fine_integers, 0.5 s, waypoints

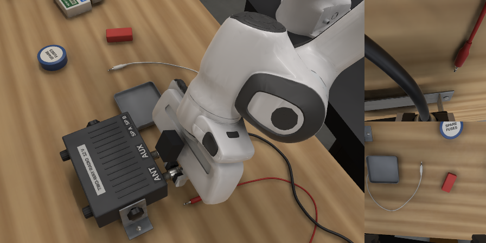R 607 -322 288, 10 9 -99, 9 -99 -9, 80. L 598 26 58, 45 14 -88, -8 99 11, 17. Camera 714 293 619, -24 -52 -82, -92 38 3
60744,-32160,28774,-30448,-1329,-1532,8000,59842,2559,5782,-737,26673,1753,1713

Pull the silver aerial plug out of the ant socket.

60799,-32169,28747,-30445,-1330,-1511,8000,59848,2773,5595,-2242,26152,-4541,0
